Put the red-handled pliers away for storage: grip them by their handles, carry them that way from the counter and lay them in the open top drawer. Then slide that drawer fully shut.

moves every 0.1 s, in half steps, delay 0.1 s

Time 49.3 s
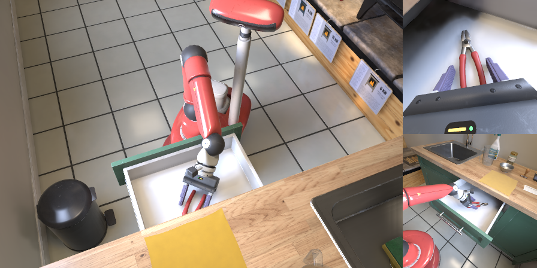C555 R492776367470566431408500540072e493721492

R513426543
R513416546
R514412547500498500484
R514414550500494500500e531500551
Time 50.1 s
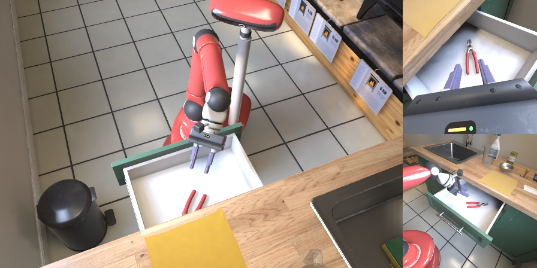C555 R498743389475566429405500533040e504721516

R488488596499480499482e493520597
R485500599499480499500e461524599
R484506597500478500491e439528596
R484508597501478501500e423534591
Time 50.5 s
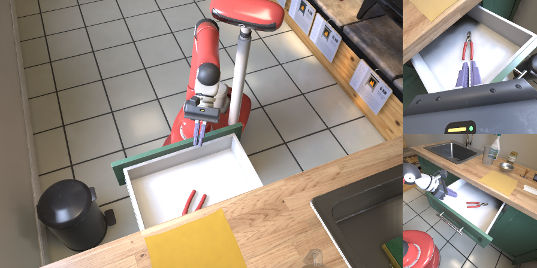C555 R496740410487565425402501518006e503725537

R483512596500480500500e412540585
R487528586500484500500e406546575
R491546569500486500500e405548559
R496566531503490500500e416536527
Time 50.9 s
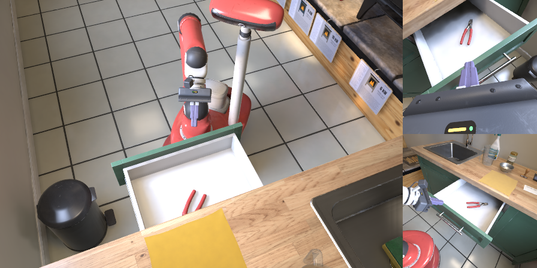C555 R493743430498564423400500502000e484734557

R503576497503494500500e431518499
R508566482e452506487
R506548486500500500500e469500488
R504526493e486500494
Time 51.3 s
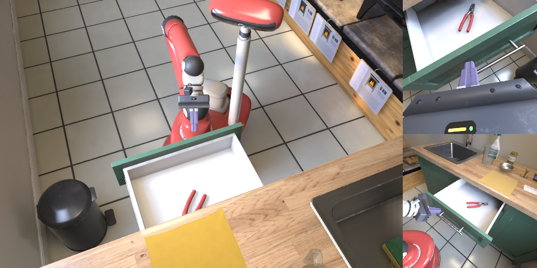C555 R494758433502565424400500497000e469739559

hold
hold
hold
hold
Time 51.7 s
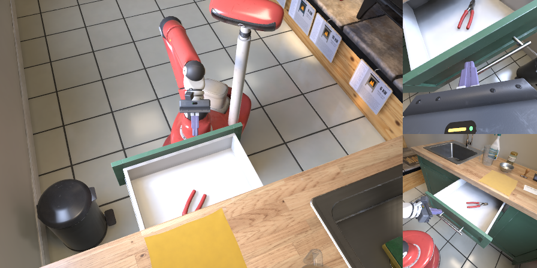C555 R494761432502564424400500497000e467739558

hold
R497500497
R499500496
hold
hold
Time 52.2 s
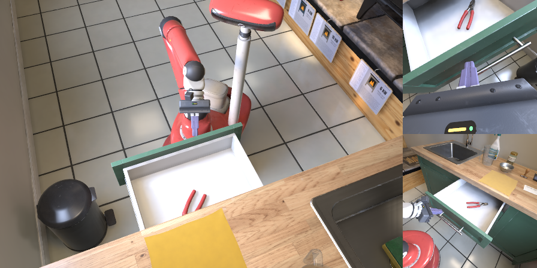C555 R494761432502564424400500497000e467739558

R499500499
hold
R502500493
R506500480499498501500e487490477
R513502464496498501500e486482464
R517502451496498501500e504474461
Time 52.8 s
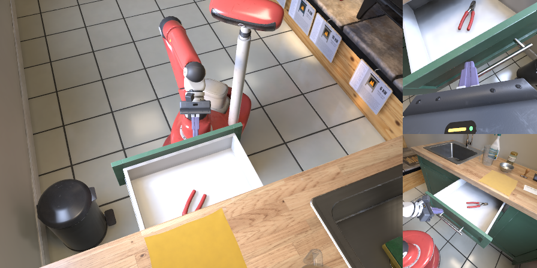C555 R495761430502564423400499496000e466738556

R522502436494496503500e521468453
R527502423491494503500
R531502416490494504500
R531500413489492505500
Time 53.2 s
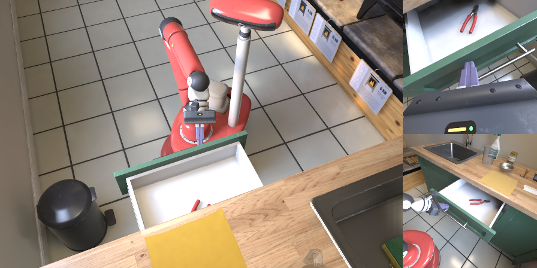C555 R500761417504560420400498494000e469732545

R533500412489490505500
R534500411486490505500
R533500412486492505500
R533498412486492505500
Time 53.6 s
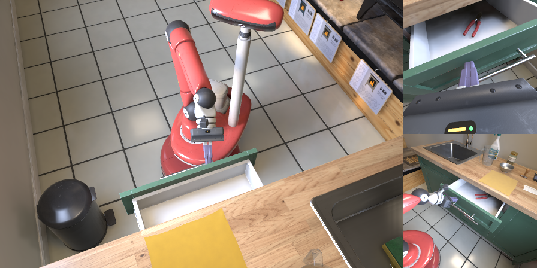C555 R507762398507553416401493487000e477724530

R533498412487492504500
R533498415489492505500
R530498417490492504500
R530500420491494503500
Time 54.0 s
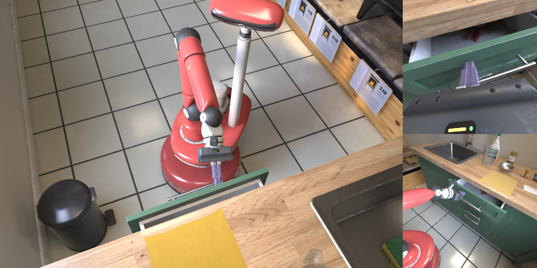C555 R515762378510545411402487482000e487720513

R526500426493496504500
R525500436
R519500450
R514500459499500499500
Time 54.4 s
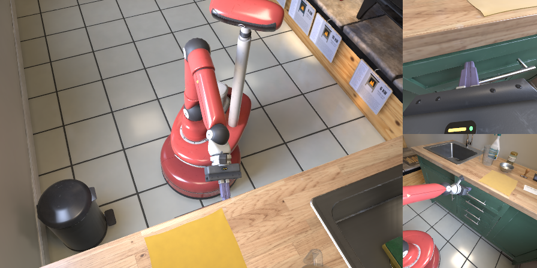C555 R521762362512541410403484480000e496720498

R510500469
R506500478
R505500485
R505498487
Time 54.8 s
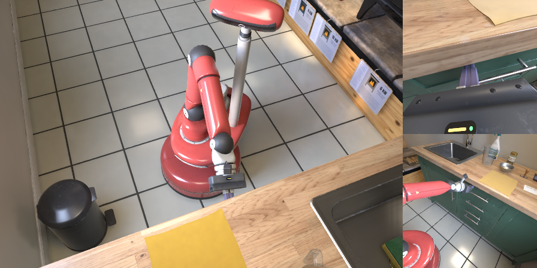C555 R524762354512541410403484480000e500722491

R503496492
hold
hold
R494492511
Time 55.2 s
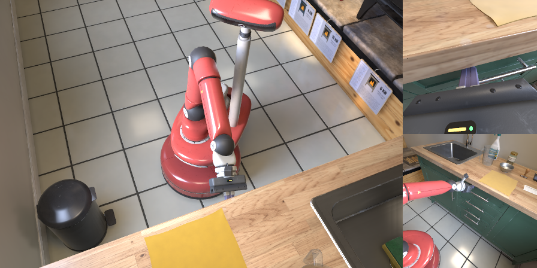C555 R524763353512541410403484480000e500722490

R485488533500500497540
R473486561507506493540
R466486578515512489540
R466486584517514486540
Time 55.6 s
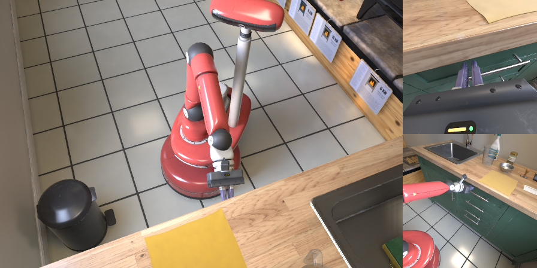C555 R522761360512543410403487481016e497721497

R468488582517514486540
R472490570515512489540
R478494553512508492540e487500542
R489496529507504496536
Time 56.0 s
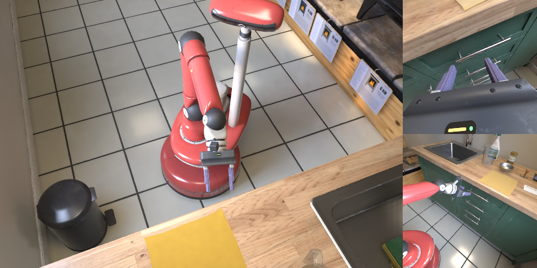C555 R515758377507552415401498490074e489720511

hold
hold
hold
hold
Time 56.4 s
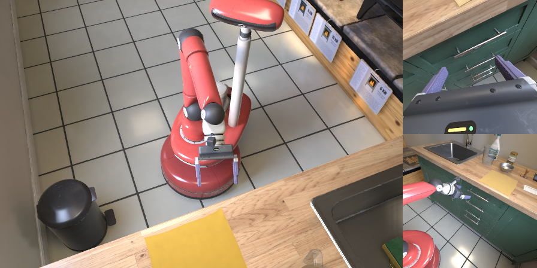C555 R514758380507555417400500492110e489720514

hold
R497498503
hold
hold
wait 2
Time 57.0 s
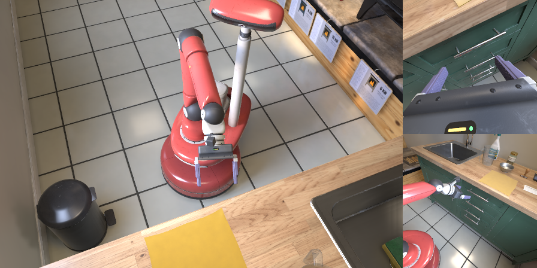C555 R513758380507555417400500492110e489720514

hold
hold
hold
hold
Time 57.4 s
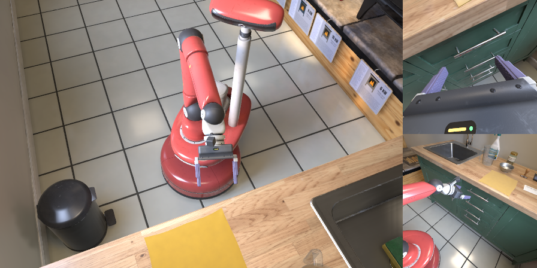C555 R513758380507555417400500492110e489720514

hold
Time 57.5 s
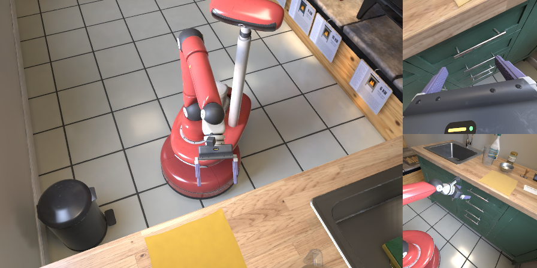C555 R513758380507555417400500492110e489720514

hold
hold
hold
hold
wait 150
done
